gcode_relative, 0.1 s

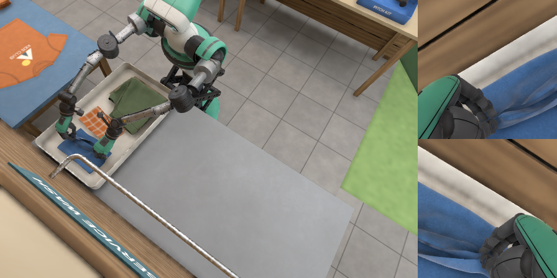R 780 -107 47, 1 17 -99, 99 11 3, 0, tips 16 49 120, 20 59 126, 3 56 125, -12 51 121, -27 53 109. L 742 68 48, 24 -14 -96, -97 -11 -22, 0, tips 16 -42 123, 21 -57 125, 4 -57 125, -12 -53 121, -28 -55 109. Base. Camera 749 725 1234, -34 -23 -91, -66 75 6

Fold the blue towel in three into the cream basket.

T1 G91 G1 X2.0 Y0.3 Z5.1 A0.0 B-1.2 C0.0 S0.0
T2 G91 G1 X2.7 Y0.1 Z4.8 A0.0 B-0.5 C0.0 S0.0
